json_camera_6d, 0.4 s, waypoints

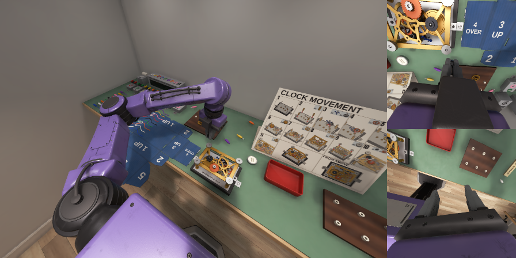R 379 110 202, 0 69 73, 100 6 -6, 62. L 71 26 558, 0 68 73, -75 -49 45, 7. Base. Head 32 46. Camera 537, 0 -69 -72
{"right": {"position": [0.379, 0.110, 0.202], "rotation": [0.082, -0.724, 0.685, 0.997, 0.059, -0.057], "gripper": 0.062}, "left": {"position": [0.071, 0.026, 0.558], "rotation": [-0.665, 0.548, -0.507, -0.747, -0.486, 0.454], "gripper": 0.007}, "base": [0.000, 0.000, 0.000], "head": [0.561, 0.811]}

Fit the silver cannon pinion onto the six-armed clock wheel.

{"right": {"position": [0.379, 0.110, 0.202], "rotation": [0.082, -0.725, 0.684, 0.997, 0.059, -0.057], "gripper": 0.062}, "left": {"position": [0.092, 0.096, 0.490], "rotation": [-0.666, 0.543, -0.512, -0.746, -0.483, 0.458], "gripper": 0.000}, "base": [0.000, 0.000, 0.000], "head": [0.561, 0.811]}
